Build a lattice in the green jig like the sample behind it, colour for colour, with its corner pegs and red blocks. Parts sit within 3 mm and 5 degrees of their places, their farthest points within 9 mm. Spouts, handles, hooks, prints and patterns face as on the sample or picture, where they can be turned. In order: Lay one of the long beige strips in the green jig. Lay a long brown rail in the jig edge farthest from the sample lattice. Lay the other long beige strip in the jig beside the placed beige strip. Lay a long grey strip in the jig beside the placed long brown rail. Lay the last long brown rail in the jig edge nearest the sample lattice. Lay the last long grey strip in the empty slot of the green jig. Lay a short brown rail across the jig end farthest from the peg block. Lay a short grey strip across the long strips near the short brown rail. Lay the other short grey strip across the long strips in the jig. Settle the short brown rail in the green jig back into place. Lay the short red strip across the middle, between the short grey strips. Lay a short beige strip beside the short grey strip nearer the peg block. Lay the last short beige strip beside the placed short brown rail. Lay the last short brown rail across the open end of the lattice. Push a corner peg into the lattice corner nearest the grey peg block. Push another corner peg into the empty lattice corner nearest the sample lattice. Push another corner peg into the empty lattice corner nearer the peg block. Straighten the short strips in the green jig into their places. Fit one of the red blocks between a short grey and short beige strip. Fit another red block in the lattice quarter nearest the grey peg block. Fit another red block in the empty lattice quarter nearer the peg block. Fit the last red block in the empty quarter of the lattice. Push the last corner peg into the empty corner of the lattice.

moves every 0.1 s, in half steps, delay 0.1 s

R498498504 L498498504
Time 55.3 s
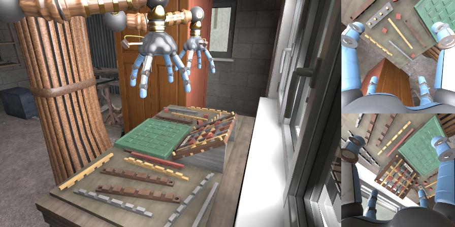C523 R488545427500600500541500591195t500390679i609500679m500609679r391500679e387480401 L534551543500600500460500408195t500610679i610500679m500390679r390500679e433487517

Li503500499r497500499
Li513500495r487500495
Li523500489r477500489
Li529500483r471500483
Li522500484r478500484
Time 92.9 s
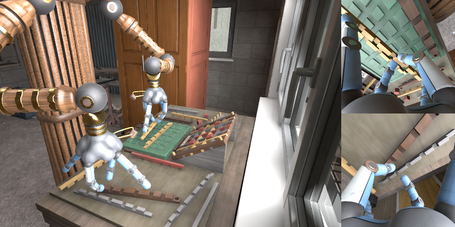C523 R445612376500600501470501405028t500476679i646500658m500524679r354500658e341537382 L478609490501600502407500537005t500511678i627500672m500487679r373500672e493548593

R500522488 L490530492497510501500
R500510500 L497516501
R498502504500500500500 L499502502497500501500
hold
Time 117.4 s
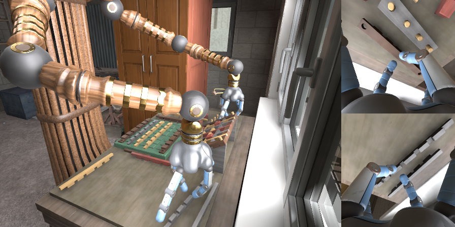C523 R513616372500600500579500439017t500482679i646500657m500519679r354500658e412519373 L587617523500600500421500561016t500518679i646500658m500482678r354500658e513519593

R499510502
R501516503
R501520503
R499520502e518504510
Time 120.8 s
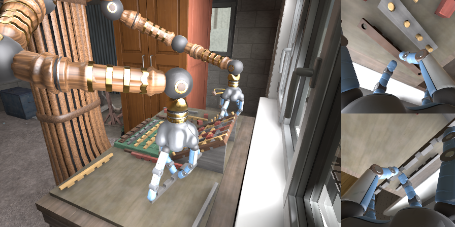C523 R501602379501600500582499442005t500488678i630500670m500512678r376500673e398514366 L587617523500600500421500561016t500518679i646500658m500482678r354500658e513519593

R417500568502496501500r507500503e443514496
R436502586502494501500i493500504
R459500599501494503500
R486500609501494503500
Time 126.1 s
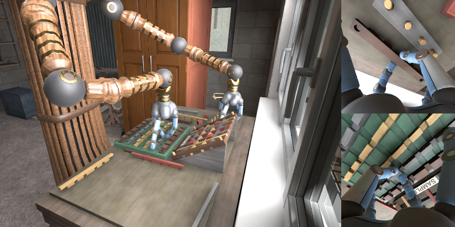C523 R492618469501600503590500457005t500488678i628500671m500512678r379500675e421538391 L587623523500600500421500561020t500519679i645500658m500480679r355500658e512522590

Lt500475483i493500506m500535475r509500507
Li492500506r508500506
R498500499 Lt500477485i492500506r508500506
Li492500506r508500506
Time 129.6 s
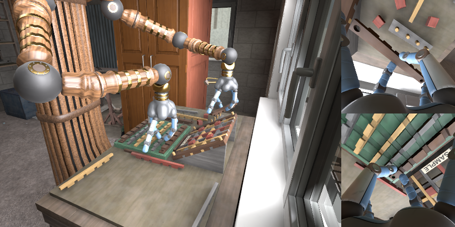C523 R490610446500600502590501456015t500482679i645500659m500518679r356500659e411530380 L573600514501600500435500576017t500517678i639500663m500481678r367500668e515514600

R487498395497502501500e449474467 L406498446501526503500
R485498396e452476471 L405500445499528502500
R486498396500502500500e455474473 L406500446499528502500
R486500396500504500500e458476477 L406500446499526502500
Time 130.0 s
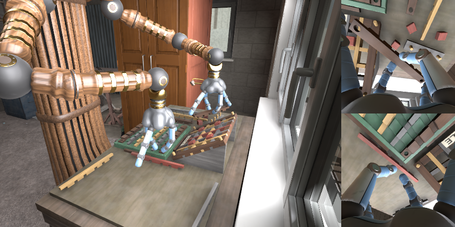C523 R487610420500600502589501454016t500482679i646500658m500518679r354500658e395523370 L550600501501600500454500589017t500517678i639500663m500481678r367500668e514516598

R487498395e463476480 L406498446499526502500
R487498399e468478483 L405500448501526503500
R494498399497502501500e478478486 L405498448501526503500
R506498398e494480490 L405498448499526502500
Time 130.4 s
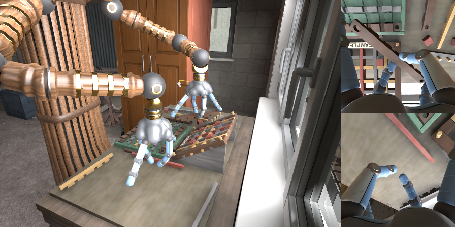C523 R485610400500600502588501453016t500482679i646500658m500518679r354500658e388519367 L532600490500600500470500596017t500517678i639500663m500481678r367500668e514517593

R525496404e515482494 L407500449499526502500
R548496417498502499500e543488501 L408500447500526500500
R570498431e568488505 L408498447500526500500
R584498443498502499500e585488512 L407498449499526502500
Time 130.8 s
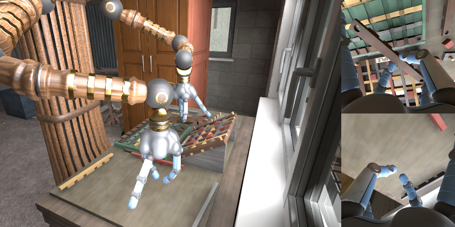C523 R492610379500600502588501452016t500482679i646500658m500518679r354500658e390515365 L512600477500600501490499600017t500517678i639500663m500481678r367500668e515519583

R591498455e596490521 L407498449499526502500
R596500459496502500500e603492529 L407498449499526502500
R589504463e601494536 L405498448499528502500
R580512467496502498500e594498541 L405498448497526501500
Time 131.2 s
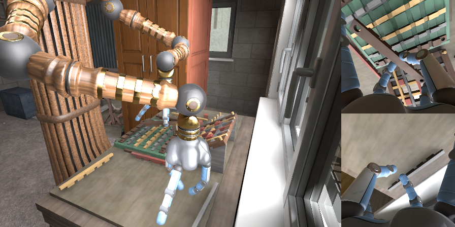C523 R515611367499600501587502451016t500482679i646500658m500518679r354500658e415512371 L489600464500600501513499599017t500517678i639500663m500481678r367500668e513520564

R559518476e574504539 L407502449498526499500
R531524490e547510531 L409510450500526500500
R510520499 L419524455499526502500
R503508504 L436542467499526502500
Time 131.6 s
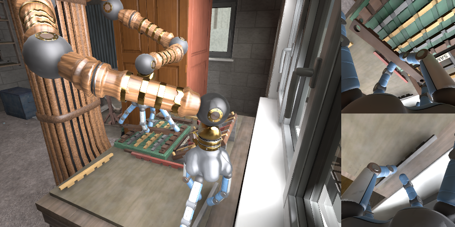C523 R523616363499600501587501450016t500482679i646500658m500518679r354500658e424513376 L472602453500600501530499595017t500517678i639500663m500481678r367500668e510520551

R500500504498502499500 L460550482497520501500
L483544493497512501500
L497528501
L499510502
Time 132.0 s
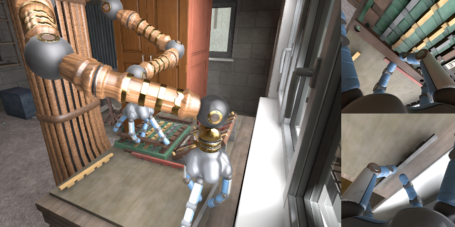C523 R524617363500600500586500449016t500482679i646500658m500518679r354500658e425514377 L464612449500600501543500590017t500517678i639500663m500481678r367500668e505525544

hold
hold
L498498504
hold
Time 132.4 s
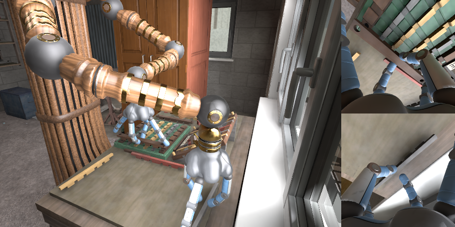C523 R524617363500600500586500449016t500482679i646500658m500518679r354500658e425514377 L464613449499600500542500591017t500517678i639500663m500481678r367500668e504525544

hold
R500496504 L502498505
L502498505500502500500
R498496504
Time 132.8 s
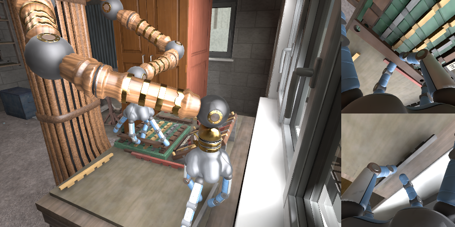C523 R524617363500600500586500449016t500482679i646500658m500518679r354500658e425514377 L465613450499600500543500590017t500517678i639500663m500481678r367500668e504526544

hold
hold
R499506502 L499502502498500499500
R501514503 L501504503497500501500
R500518504 L501508503497500501500
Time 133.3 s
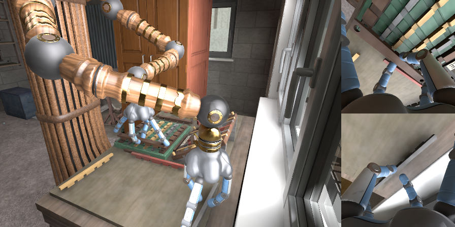C523 R524617363500600500586500449016t500482679i646500658m500518679r354500658e425514377 L465613449499600500543500590017t500517678i639500663m500481678r367500668e505526545

R500520504 L499512502
R499520502 L496514503
R499516502 L498514504
R497508501 L499512502
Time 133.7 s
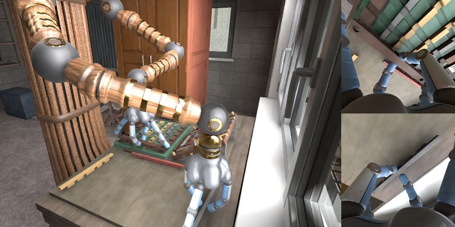C523 R524622363500600500586500449016t500482679i646500658m500518679r354500658e427516379 L465616449499600499543502590017t500517678i639500663m500481678r367500668e504527546

L499510502
L498510504
L497510505
L496512503
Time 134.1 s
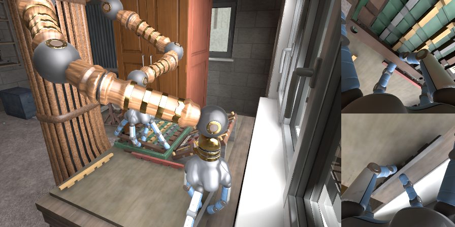C523 R524623363500600500586500449016t500482679i646500658m500518679r354500658e427517380 L465617449499600499543502590017t500517678i639500663m500481678r367500668e504527546

Le498500495
L498510504
L498512504
hold
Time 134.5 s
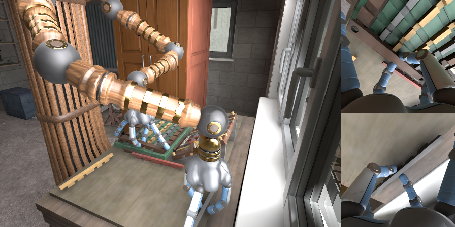C523 R524624363500600500586500449016t500482679i646500658m500518679r354500658e427517380 L465617449499600499543502590017t500517678i639500663m500481677r367500668e504527545

hold
hold
Lt500488494m500518490r497500498
Lt500501500m500501500r499500500
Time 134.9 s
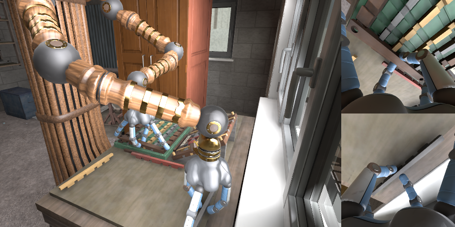C523 R524623363500600500586500449016t500482679i646500658m500518679r354500658e427517380 L465617449499600499543502590017t500517678i639500663m500481677r367500668e504527545

Lm500499500
Lt500501500m500499500
Lt500502500m500499499
R498496504
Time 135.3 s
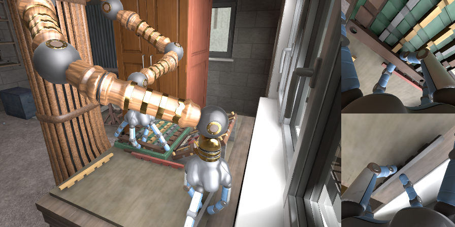C523 R524624363500600500586500449016t500482679i646500658m500518679r354500658e427517380 L465619449499600499543501590021t500519678i639500663m500478678r367500668e503528545

Lt500502500
L498500504
hold
L498496504t500502501
L498494504
L499494502m500501500
L499486502t500499500
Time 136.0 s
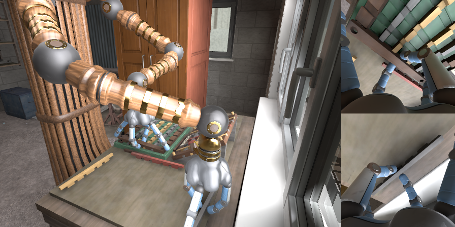C523 R524623363500600500586500449016t500482679i646500658m500518679r354500658e427517380 L465618450499600499543502590024t500521678i639500663m500478678r367500668e503528545

L499474502t500499500
L493470508
L483474518t500501500r499500500
L470480529t500502500i504500497m500499500r494500495
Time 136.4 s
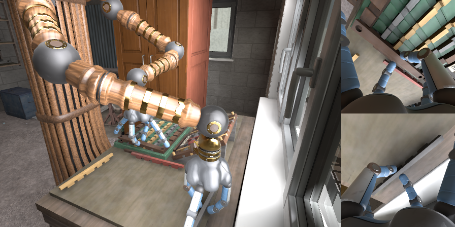C523 R524624363500600500586500449016t500482679i646500658m500518679r354500658e427517380 L464613450499600499543502590023t500520678i639500663m500478678r367500668e505526547

L457486540t500503501i505500496m500498501r491500493e504502514
L449490547i505500496r495500496e503506515
L449494547i504500497r495500496e498510515
L455500539r494500495
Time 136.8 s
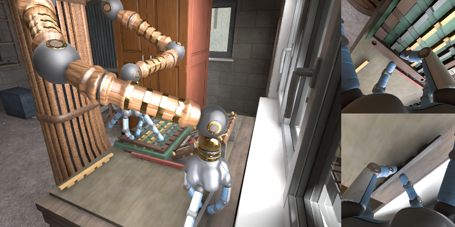C523 R524623363500600500586500449016t500482679i646500658m500518679r354500658e427517380 L456611457499600498543502590027t500523678i643500660m500477678r361500664e505527550

L467504530r494500495
L480510519
L493514508r498500498
L498516504
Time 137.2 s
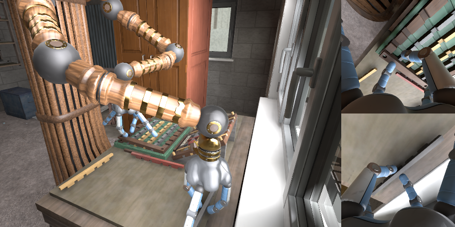C523 R524623363500600500586500449016t500482679i646500658m500518679r354500658e427517380 L448612464499600498543502590027t500523679i646500658m500477679r355500659e504530552

L499516502
L500518504r497500497
L500522504m500498501
L500520504m500497502
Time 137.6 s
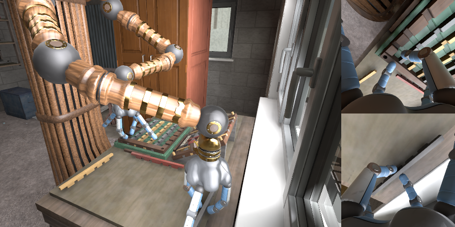C523 R524623363500600500586500449016t500482679i646500658m500518679r354500658e427517380 L448615463499600498543502590026t500523679i646500658m500478677r357500660e504531553

L501518507m500496504
L501508507m500495505
L501492507m500494505
L501486507m500494505
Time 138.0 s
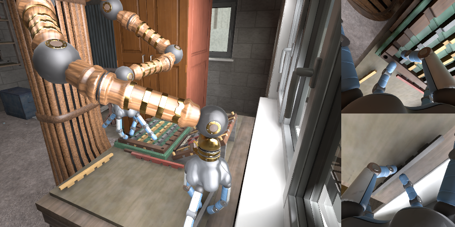C523 R524624363500600500586500449016t500482679i646500658m500518679r354500658e427517380 L448615463499600497543503590025t500523679i646500658m500479677r356500660e504531553

Lm500495503
Lm500501499
hold
hold
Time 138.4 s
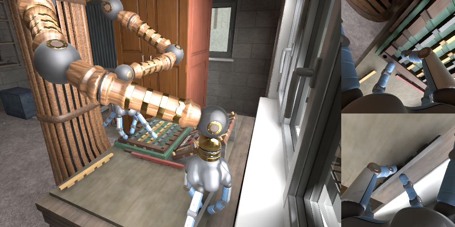C523 R524623363500600500586500449016t500482679i646500658m500518679r354500658e427517380 L449613464499600499543502590030t500523679i646500658m500474680r356500660e504531553

L499498502m500501499
hold
L500498500
hold
hold
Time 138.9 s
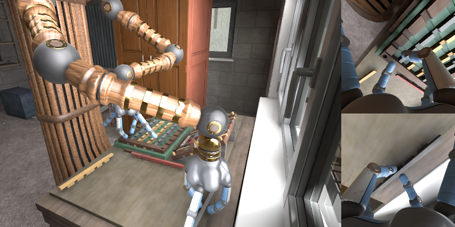C523 R524623363500600500586500449016t500482679i646500658m500518679r354500658e427517380 L449613464499600499543502590028t500523679i646500658m500476679r356500660e504531552

hold
L504486497t500495500m500505500r498500498
L512476491e509482489
L532476472t500495500m500505500e511476481
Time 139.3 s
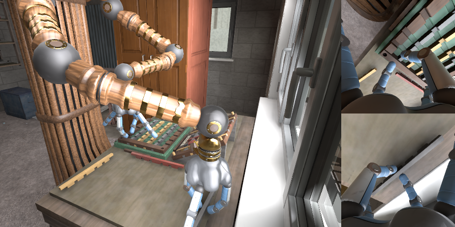C523 R524623363500600500586500449016t500482679i646500658m500518679r354500658e427517380 L449611463499600499543502590023t500521679i646500658m500478679r357500660e504530552

L550484455501500498500t500495500m500506500r497500497e506476473
L559498448t500495500m500505500e501480469
L557508451501500498500t500495500m500506500
L540518469t500495500m500506500
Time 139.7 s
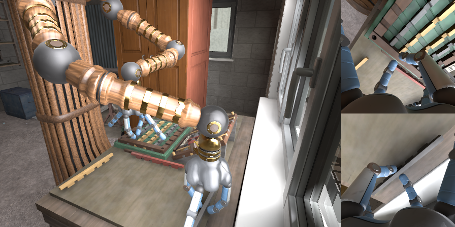C523 R524624363500600500586500449016t500482679i646500658m500518679r354500658e427517380 L462610452500600500543500590009t500514679i646500658m500485679r358500661e506524545

L519522486t500495500m500506500
L506514497t500495500m500507499
L499504502t500499499m500503498
Lt500492496i498500501m500512493r498500498
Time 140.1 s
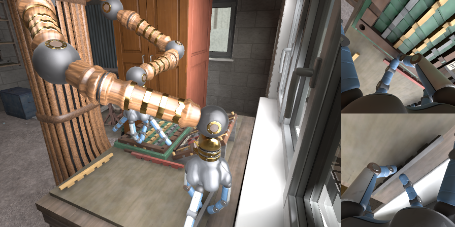C523 R524623363500600500586500449016t500482679i646500658m500518679r354500658e427517380 L465613449500600500543500590000t500509679i646500658m500491679r358500661e505525544

Lt500484490i495500504m500524484r501500500
Lt500483490i492500506m500525484r507500505
L500504504t500491494i492500506m500515491r512500508
L500512504t500498498i492500506m500505497r511500507
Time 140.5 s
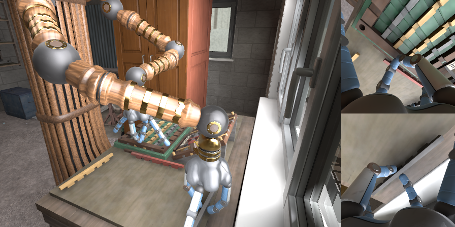C523 R524624363500600500586500449016t500482679i646500658m500518679r354500658e427517380 L465614449500600500543500590000t500507678i638500664m500493678r370500670e504526544

L498514504t500500499i492500505m500502498r499500500
L498514504i492500505r491500494
L499518502t500490494i494500504m500515490r487500491
L499524502t500481488i496500503m500528480r491500494
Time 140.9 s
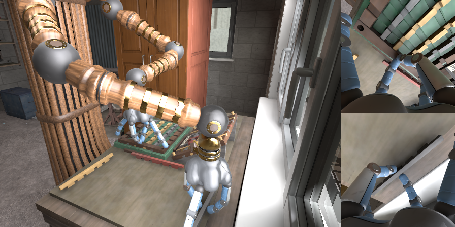C523 R524623363500600500586500449016t500482679i646500658m500518679r354500658e427517380 L465615450500600500543500590000t500508677i630500669m500493677r373500672e504526545

Lt500476483i494500504m500534473r496500497
L496520503t500477484i492500504r499500499
L496504503i492500504r502500501
L498488504500500500500i493500503r505500503
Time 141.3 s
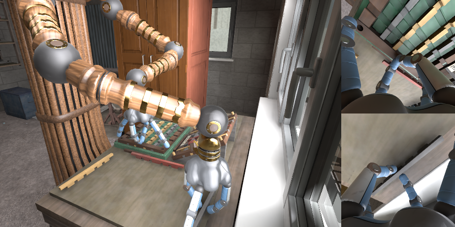C523 R524624363500600500586500449016t500482679i646500658m500518679r354500658e427517380 L465615450500600500543500590000t500506677i622500674m500494677r369500669e504526544

L498486504t500477484m500534474r506500504
L498488504i497500502r506500504
hold
Lr501500500
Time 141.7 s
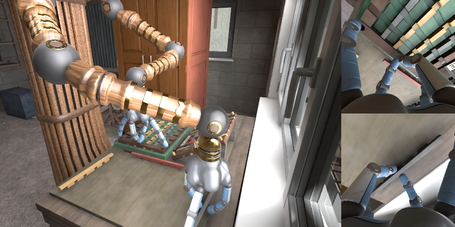C523 R524623363500600500586500449016t500482679i646500658m500518679r354500658e427517380 L465613450500600500543500590000t500507677i617500677m500494677r375500674e504526545

Rt500502500m500497500 Lm500534473
Rt500505500m500495500 L499500502i499500500r500500499
Rm500494500 Lr503500502e501494494
Rt500505500m500494499 Lt500482488i494500502m500527480r509500504
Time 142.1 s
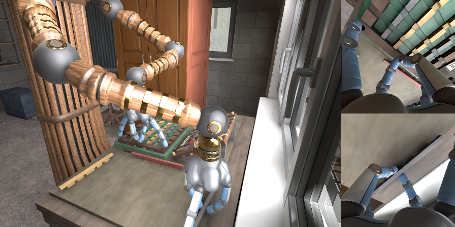C523 R524624363500600500586500449010t500485679i646500658m500515679r354500658e427517380 L465613450500600500543500590000t500507677i615500677m500494677r376500673e504526545

Rt500504497m500492495r501500501 Lt500488492i491500503m500519487r509500504
Rt500514491i494500505m500479486r505500504 Lt500495496i491500503m500510494r509500504
Rt500522484i492500506m500467475r507500506 Lt500501499i493500502m500501499r509500503
Rt500524483i492500506m500465473r508500506 Li508500497m500500499r499500499
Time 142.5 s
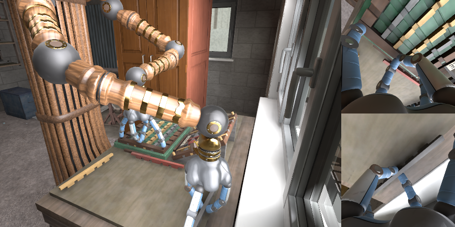C523 R524624363500600500586500449006t500487678i643500660m500512678r357500660e427517380 L465613450500600500543500590000t500508678i607500680m500494678r386500678e505525544

Ri492500506r508500506 Li516500494r490500495
Ri492500505r508500506 Li519500492r485500493
Ri492500505r508500505 Li514500493r487500493
Ri492500505r508500505 Lt500504502i526500482m500496502r474500483
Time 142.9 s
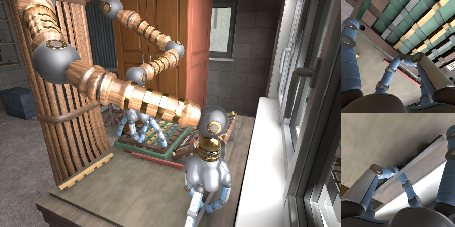C523 R524624363500600500586500449005t500488678i632500668m500512678r367500668e427517380 L465613450500600500543500590000t500509677i623500674m500492677r377500674e505525544

Ri492500505r508500505 Lt500501502m500499502
Ri509500494r491500494 Lt500500501i515500489m500500501
Ri511500492r489500492 Lt500497500m500502500
Ri511500492r490500492 Lt500497497m500506496r499500499
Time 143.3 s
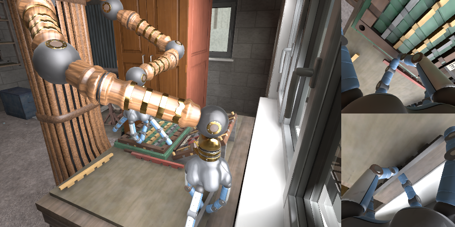C523 R524624363500600500586500449005t500488678i633500667m500512678r366500667e427517380 L465613450500600500543500590000t500510679i646500657m500491679r355500658e505525544

Ri507500494r494500495 Lt500487492i496500503m500519487r504500503
Ri502500498r498500499 Lt500479485i492500506m500531476r507500506
Ri499500500r500500501 Lt500485490i492500506m500523484r508500506
Ri498500501 Lt500492495i492500506m500514491r508500506
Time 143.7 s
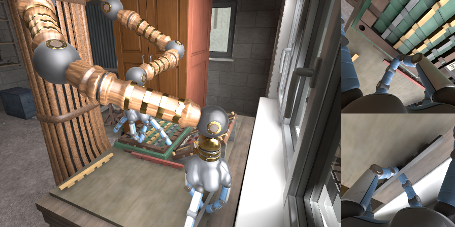C523 R524624363500600500586500449005t500488678i640500661m500512678r358500661e427517380 L465613450500600500543500590000t500507677i639500663m500494677r360500663e505525544

Lt500499498i492500506m500504497r508500506
Lt500502500i492500505m500499500r508500505
Li492500505r508500505
Li493500504r506500504
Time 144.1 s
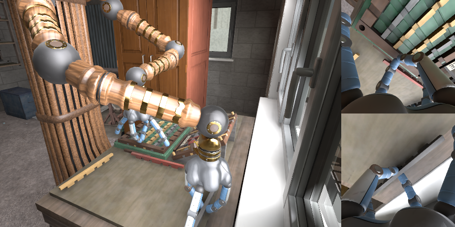C523 R524624363500600500586500449005t500488678i639500662m500512678r360500663e427517380 L465613450500600500543500590000t500510677i631500669m500493677r370500669e505525544

Lt500496498i499500501m500506496r501500501
Lt500487491m500520486r499500499
R498494504 L500498504t500483488i501500500m500525481r500500499
R498480504500496500500 L505494516t500491492i504500498m500515488r496500497
R498462504500492500500e500482491 L511492534t500504499i512500492m500497498r488500492
